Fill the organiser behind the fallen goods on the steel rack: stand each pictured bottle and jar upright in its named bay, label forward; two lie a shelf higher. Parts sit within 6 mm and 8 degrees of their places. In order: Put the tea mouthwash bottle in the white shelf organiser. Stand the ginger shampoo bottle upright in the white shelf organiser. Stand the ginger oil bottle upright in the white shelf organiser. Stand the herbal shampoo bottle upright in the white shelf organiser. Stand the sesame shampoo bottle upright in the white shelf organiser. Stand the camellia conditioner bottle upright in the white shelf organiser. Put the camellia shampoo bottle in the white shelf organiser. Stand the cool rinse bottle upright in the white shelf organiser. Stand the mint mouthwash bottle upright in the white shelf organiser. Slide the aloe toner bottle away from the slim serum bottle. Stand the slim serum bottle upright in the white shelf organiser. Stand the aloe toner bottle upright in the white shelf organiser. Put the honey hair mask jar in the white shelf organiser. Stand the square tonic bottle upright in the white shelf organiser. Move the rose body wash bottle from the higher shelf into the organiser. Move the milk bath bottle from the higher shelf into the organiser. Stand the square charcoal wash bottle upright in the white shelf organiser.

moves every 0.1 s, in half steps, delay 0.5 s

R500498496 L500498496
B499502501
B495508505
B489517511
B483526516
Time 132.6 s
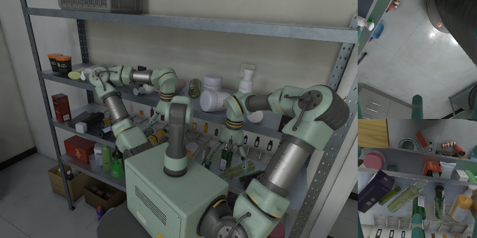C527 R558632424500600500432500573142t500418647i571541647m429541647e588550365 L494624465500600500568500427142t500582647i571459647m429459647e425571472

B478533521
B474540525
B470545529
B467550531
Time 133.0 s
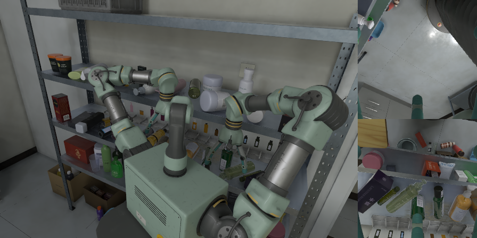C527 R556632425499600500431500573142t500418647i571541647m429541647e586550366 L492624465499600500569500427142t500582647i571459647m429459647e422572472

B464553534
L502496496 B463556536
B462557536
B462557536
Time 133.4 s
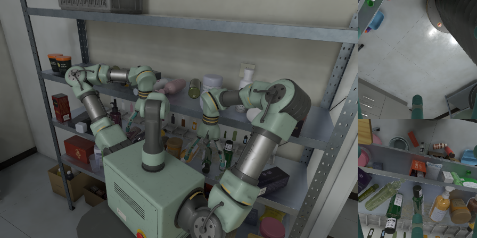C527 R533632433500600500427500568142t500418647i571541647m429541647e570550374 L466624468500600500574500432142t500582647i571459647m429459647e400572470

B463555535
B465552534
B467549531
B471544528
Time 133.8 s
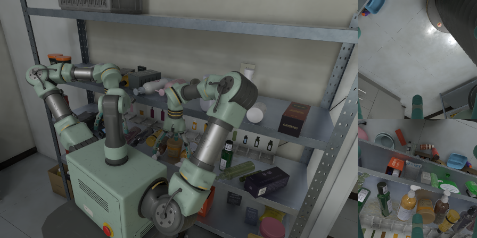C527 R494632443500600500419500559142t500418647i571541647m429541647e535550390 L424624471500600500581500441142t500582647i571459647m429459647e354572464

B475538524
B480531520
B485524515
B490515510
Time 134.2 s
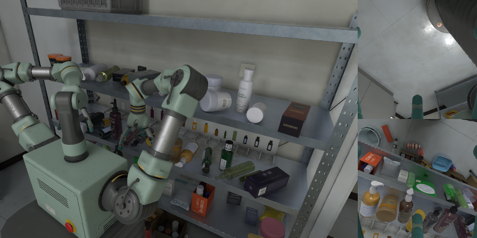C527 R463632447500600500414500551142t500418647i571541647m429541647e513550397 L390624468500600500586500449142t500582647i571459647m429459647e327571456

B495507505
hold
hold
hold
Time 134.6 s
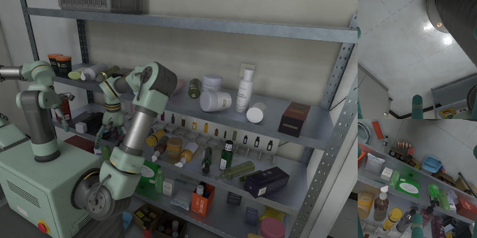C527 R439632448500600500411500545142t500418647i571541647m429541647e491550403 L366624465500600500589500455142t500582647i571459647m429459647e301571448

hold
hold
hold
hold
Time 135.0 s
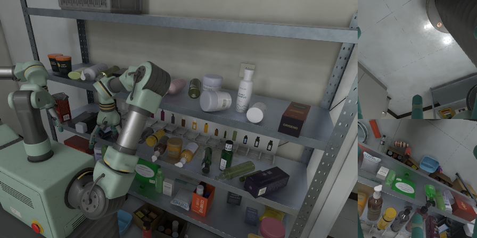C527 R436632448500600500410500544142t500418647i571541647m429541647e486550404 L363624464500600500590500456142t500582647i571459647m429459647e295571445

hold
hold
R508496501501498507500 L505502498498500495500
R511492509505498515500 L501510498494502484500
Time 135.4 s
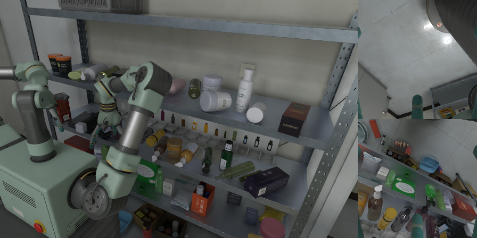C527 R436632448500600500410500544142t500418647i571541647m429541647e485550404 L362624464500600500590500456142t500582647i571459647m429459647e294572445

R520486524510496532500 L503526499485504468500
R532482537517492548500 L504538502479508452500
R545480547522492561500 L507550503473510441500
R553480550526492567500 L513556505471510436500
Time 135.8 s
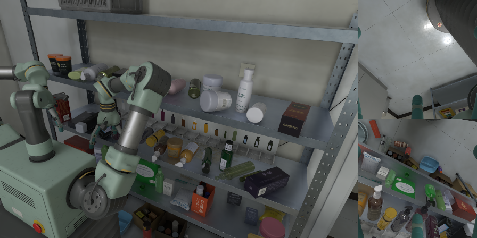C527 R436632448500600500410500544142t500418647i571541647m429541647e485550404 L362624464500600500590500456142t500582647i571459647m429459647e295571445

R553482550527492570500 L517556505468510432500
R552484548529494571500 L519552506468510432500
R549486544531498571500 L524544510465512433500e515720517
R546488541533500572500 L529538514462512434500e526678500
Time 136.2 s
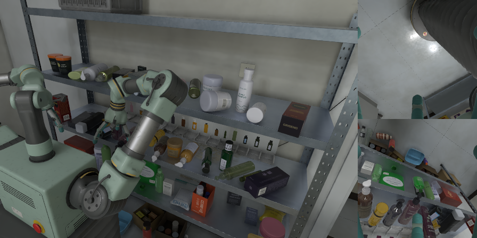C527 R439630454478597506411478540142t500418647i571541647m429541647e498555402 L363629464522597490586476455142t500582647i571459647m429459647e287584449

R544490536533504570500 L535530515460512436500
R543492533534508568500 L539526516460512436500
R540490530535512567500 L537516520459512437500
R534490527538516566500 L534510523456510438500
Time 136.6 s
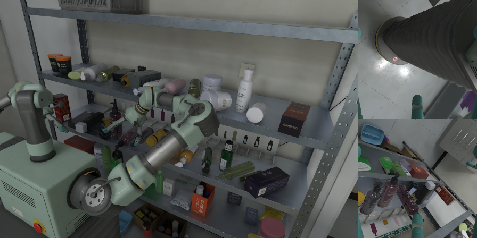C527 R447627464439577519429436529142t500418647i571541647m429541647e524576398 L367639465557576469564435459142t500582647i571459647m429459647e280626456

R531486524536522565500 L528498527453508441500
R526484522537526563500 L524490530448506443500
R523476518535534560500 L520476534446504447500
R520472515533540557500 L514466538443502450500
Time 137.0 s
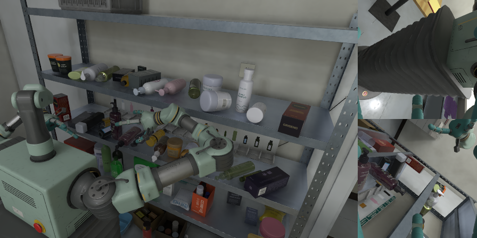C527 R454624471414539534464408513142t500418647i571541647m429541647e540603392 L374644468578537449528407476142t500582647i571459647m429459647e285656455

R520460510530548552500 L506450544439498455500
R521450507526554546500 L499438549434496460500
R526436504519560532500 L491424557431492467500
R533426505508564518500 L486416564429488473500
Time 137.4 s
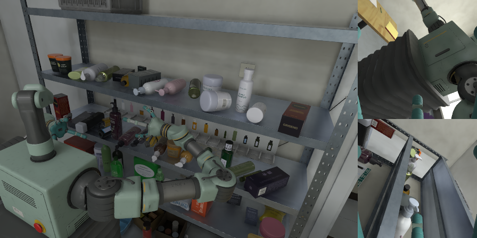C527 R459620477413494549502400493142t500418647i571541647m429541647e544631387 L379642473580490441492400505142t500582647i571459647m429459647e297677454

R539422505494564498500 L484408569429484479500
R546428504482562482500 L483408573426482484500
R555446499471554466500 L483412577426480491500
R560466492459546457500 L485422578424476494500
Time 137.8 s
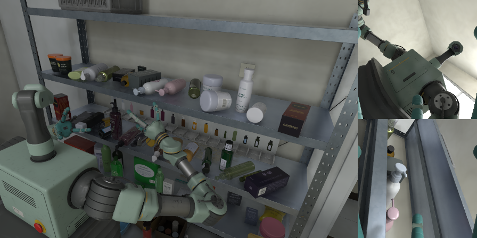C527 R464612480438461568526408471142t500418647i571541647m429541647e539658385 L380632482573448454466416541142t500582647i571459647m429459647e310691451

R562490481454536450500 L485436578425474499500
R563510468450528449500 L484450576426472501500
R567532454448522448500 L481470572428470507500
R568546446445518449500 L477488566429468509500
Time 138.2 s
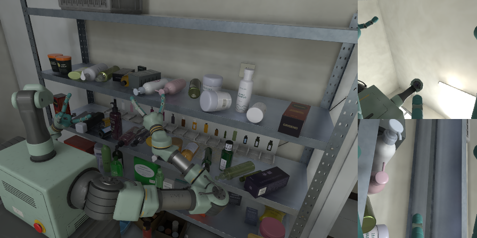C527 R472600482467465588511406467142t500418647i571541647m429541647e540650389 L377616497567427490452446569142t500582647i571459647m429459647e313695448

R570560441445514451500 L473510560429468514500
R573568439446508453500 L467528553430468516500
R577574439447504456500 L462548545431470521500e420360484
R579574440449502457500 L458562534432472523500e437368480
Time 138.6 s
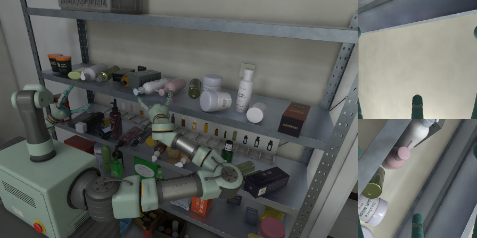C527 R483600479483499599477403495142t500418647i571541647m429541647e546621380 L374605513565432533440481578142t500582647i571459647m429459647e303688447

R579572442452498460500 L455574520435476527500e454390476
R578570444453496463500 L453580509436480529500e466416477
R579568446454496465500 L451588493436486534500
R580566444454494465500 L450592479437492537500
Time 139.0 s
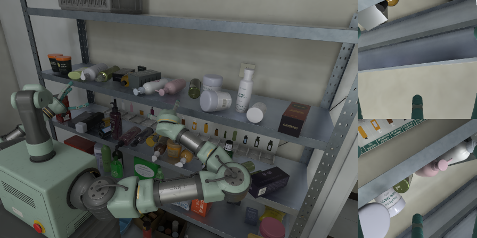C527 R497612469496535594450418528142t500418647i571541647m429541647e546609366 L368608525560460570427508568142t500582647i571459647m429459647e285667446

R584564444455492468500 L448598468437500541500e491478485
R587564441453490467500 L448600459437506541500e495490491
R585562442454490470500 L452596454439510542500e500496504
R581556445456490471500 L456590455444514540500
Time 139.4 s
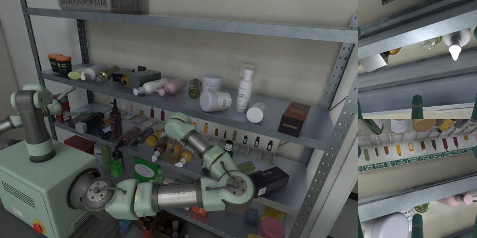C527 R512626458507560579432444548142t500418647i571541647m429541647e546609356 L360623529552502586416518550142t500582647i571459647m429459647e275647441

R566544456465492479500 L465570464456512532500
R546530467476494486500 L476550475469510522500
R524516480486498492500 L486526486482506512500
hold
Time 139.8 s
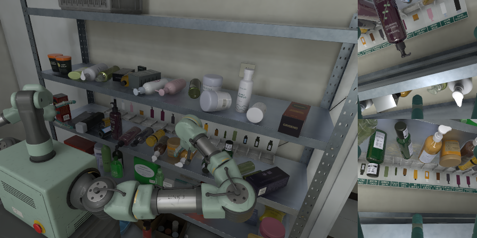C527 R527639448517578560421475556142t500418647i571541647m429541647e546611352 L350643524545546577411514544142t500582647i571459647m429459647e273642438

L497500497
hold
hold
hold
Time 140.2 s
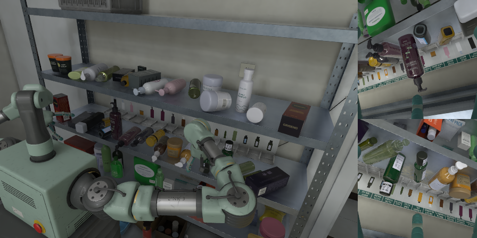C527 R539647440525586544416496554142t500418647i571541647m429541647e546613350 L344656518539571559412510547142t500582647i571459647m429459647e273641439

hold
hold
R499496497 L500496496
R500494496
hold
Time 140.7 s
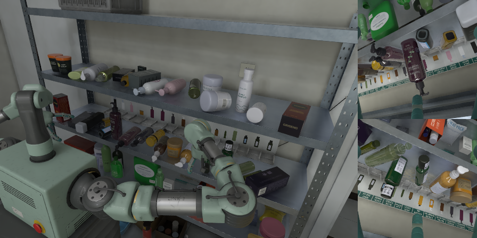C527 R539647440526587543416498555142t500418647i571541647m429541647e546613350 L344657517539573557413510548142t500582647i571459647m429459647e273640439

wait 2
R505502504500494496500t500506500i495497500m505497500 L504502491496500498500
R511508511498488488500t500512500i490494500m510494500 L510512482493500497500
R525520523497476475500t500511500i490494500m510494500 L522530464483500493500
R537532535496464464500t500509499i491495499m509495499 L532546448476500490500e503516499
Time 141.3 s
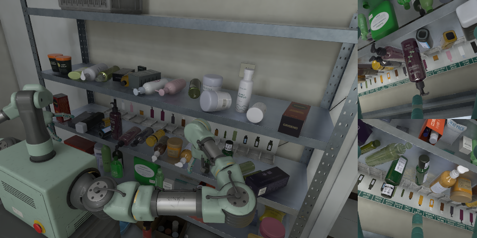C527 R539647439526587543416498555142t500418647i571541647m429541647e546613350 L344656517539572557413510548142t500582647i571459647m429459647e273640439

R547540543495456455500t500506500i491495500m509495500 L541564439472500490500e503522499
R551544545494450448500t500505500i490494500m510494500 L541574439470502490500
R549546542493450443500t500506500i490494500m510494500 L535586443473504493500
R545546538492450440500t500507500i490494500m510494500 L522592448477504497500
R538544533492452440500t500508500i490494500m510494500 L504588450483504504500
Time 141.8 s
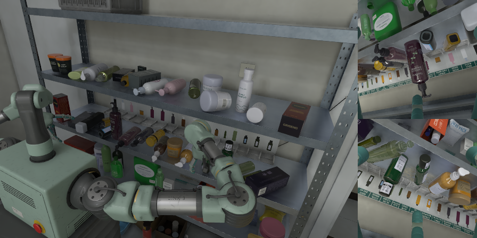C527 R541649442529585544413504549126t500429647i562536647m438536647e546614351 L345659514540574554413513547142t500582647i571459647m429459647e273640439

R532542528491454438500t500508500i490494500m510494500e501526507 L485576453489504506500
R524542521492458436500t500508500i496498500m504498500e501522503 L479552461494504508500e497534466
R515542515493462434500t500508500i496498500m504498500 L480532470e503532473
R507540509491464433500t500509500i497498500m503498500 Le503522488
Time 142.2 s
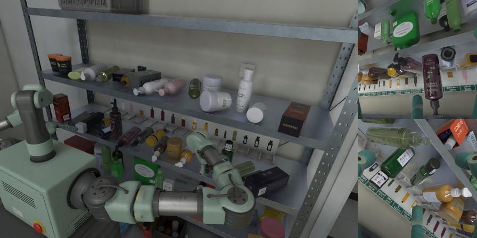C527 R551656450540577551408533521104t500436647i550529647m450529647e547619353 L353672504545580539414527544142t500582647i571459647m429459647e273644438

R501538503492468432500t500501500i499499500m501499500 L494502493499500502500
R491534490493472430500t500508499i487493498m513493498
R481532477493476428500t500503500i498499500m502499500
R469526459494482426500t500505500
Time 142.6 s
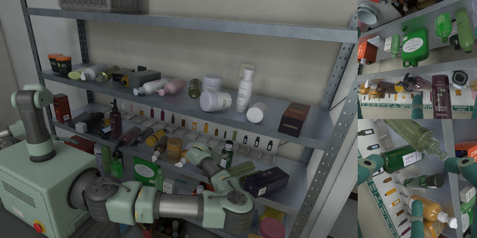C527 R557664456550563560425566494081t500446647i540523647m460523647e547623354 L352687495544584532415528544142t500582647i571459647m429459647e273648432

R459522442497486425500
R450514423498492428500
R443510407501498431500
R440502395507504438500
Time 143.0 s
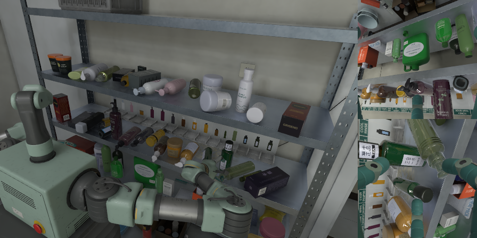C527 R558672457561540569467591476065t500455646i533519646m467519646e547631353 L350689494542585531414527544142t500582647i571459647m429459647e273651430

R440498388508506445500e491544481
R447492389511508453500
R454490398512508462500
R468492422510508472500
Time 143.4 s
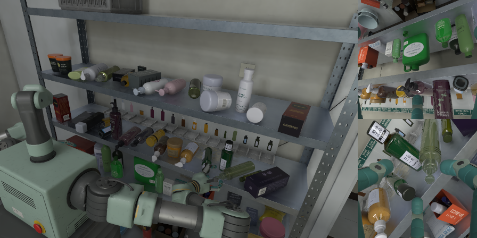C527 R552676448567517573508596471067t500458647i536520647m464520647e547637351 L350689494542585531414527544142t500582647i571459647m429459647e273651430

R480492448508506482500
R492494473
hold
hold
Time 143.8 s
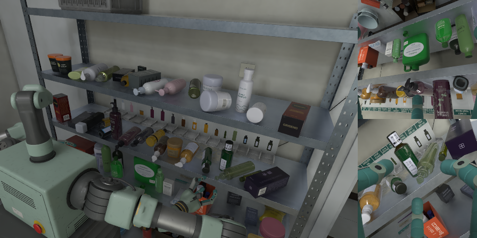C527 R541675429570490571540588474067t500458647i536521647m464521647e545645347 L350689494542585531414527544142t500582647i571459647m429459647e273651430

hold
hold
hold
B501498500
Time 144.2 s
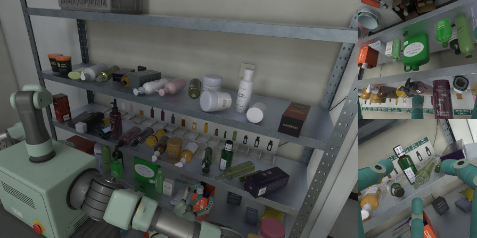C527 R537674418570477568551583476067t500458647i536521647m464521647e543649344 L350689493542585531414527544142t500582647i571459647m429459647e273651430

B505491500
B511482500
B516472500
B521463500
B526455500
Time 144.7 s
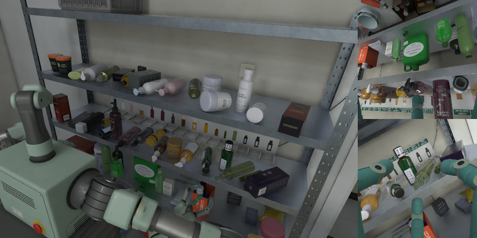C527 R537674418570476568551583476067t500458647i536521647m464521647e543649344 L350689494542585531414527544142t500582647i571459647m429459647e273651430

B529450499
B531446499
B533443500
B533442500
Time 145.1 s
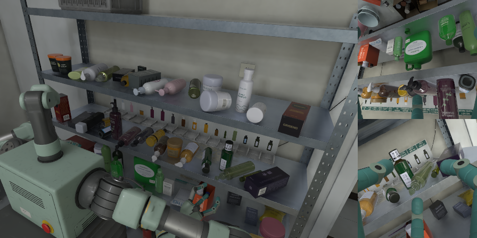C527 R546673419570476567551583476067t500458647i536521647m464521647e551649344 L360689494543585531414527544142t500582647i571459647m429459647e281651431

B533444499
B531446499
B529450500
B526456500
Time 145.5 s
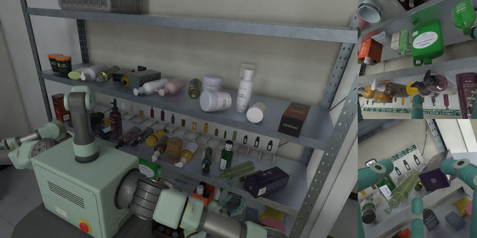C527 R573674420570477567551583476067t500458647i536521647m464521647e575649346 L387689496542585531414527544142t500582647i571459647m429459647e306651433

B522463500
B516471500
B511480500
B506490499
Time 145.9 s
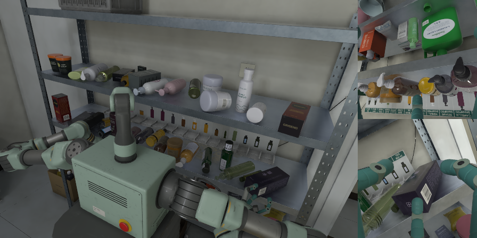C527 R601674422570477567550583476067t500458647i536521647m464521647e603649348 L415689498542585531414526544142t500582647i571459647m429459647e334651435

hold
hold
hold
hold
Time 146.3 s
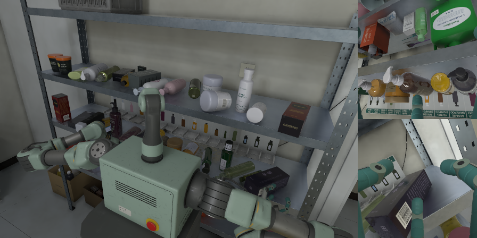C527 R619674423570477567550583476067t500458647i536521647m464521647e623649349 L433689499542585531414526544142t500582647i571459647m429459647e353651435

hold
hold
hold
hold
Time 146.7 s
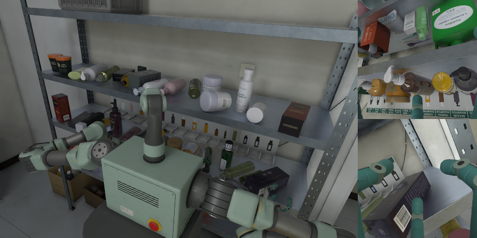C527 R619674423570476567551583476067t500458647i536521647m464521647e626649349 L433689499543585531414527544142t500582647i571459647m429459647e356651436

hold
R499492508502500501500
R502486520504500502500
R506472548508500506500
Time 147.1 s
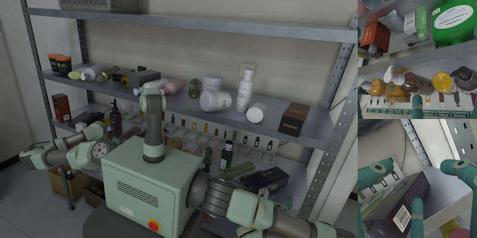C527 R620674423570477567551583476067t500458647i536521647m464521647e625649349 L434689500542585531414526544142t500582647i571459647m429459647e356651437

R507460570513502510500
R505450591514502512500
R500446600516500513500
R487446603515498515500
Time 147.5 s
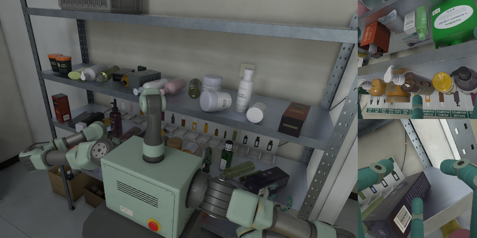C527 R620673424570476567550583477067t500458647i536521647m464521647e626649349 L434689499542585531414527544142t500582647i571459647m429459647e356651436

R475452602515496517500e497512601
R457460599511494520500e490520606
R441466595509492521500
R425476586506490522500
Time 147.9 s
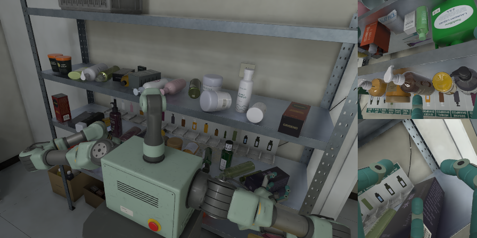C527 R621667437572476565545587482067t500458647i536521647m464521647e626650357 L434689499542585531414527544142t500582647i571459647m429459647e356651436

R415482575506490522500
R404490564503488523500
R398494557503486523500e443556595
R394498551502484522500e438552591
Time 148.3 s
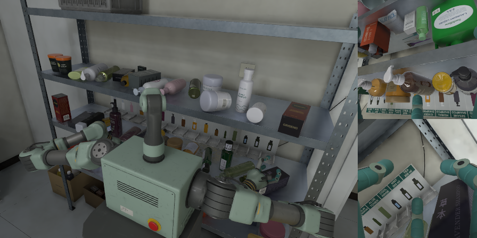C527 R616659456573478564536593491067t500458647i536521647m464521647e626653373 L434689500542585531414527544142t500582647i571459647m429459647e356651436

R395498549502484520500e434546585
R401500545501484518500e436540575
R414498540502486516500
R438500530502488512500
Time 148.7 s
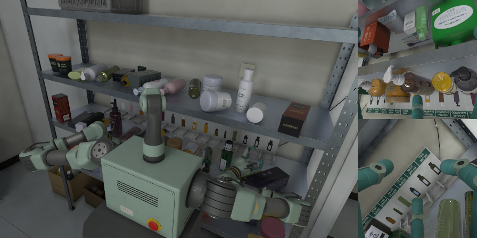C527 R598656472571488569521598496067t500458647i536521647m464521647e617665396 L434689500542585531414527544142t500582647i571459647m429459647e356651436

R462498519501492507500
R484496508
R496496500501498503500
R501498498
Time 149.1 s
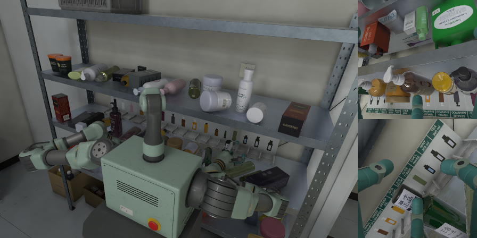C527 R582657480566494575510599498067t500458647i536521647m464521647e608672407 L433689500542585531414527544142t500582647i571459647m429459647e356651436

hold
hold
hold
hold
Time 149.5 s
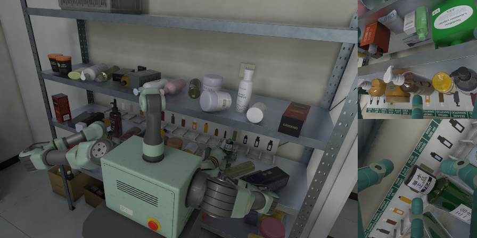C527 R575657484563497578506600499067t500458647i536521647m464521647e602675414 L433689500542585531414527544142t500582647i571459647m429459647e356651436

R502498494
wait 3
R501498503
R500496511501500503500
R502496527502500505500
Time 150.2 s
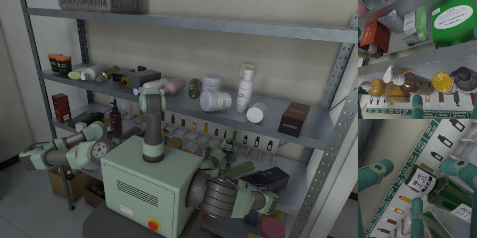C527 R575657484562497578505600499067t500458647i536521647m464521647e602675414 L433689500542585531414527544142t500582647i571459647m429459647e356651436

R503494540501500507500
R509494545501500507500
R515494543500500506500
R516498528
R513498516
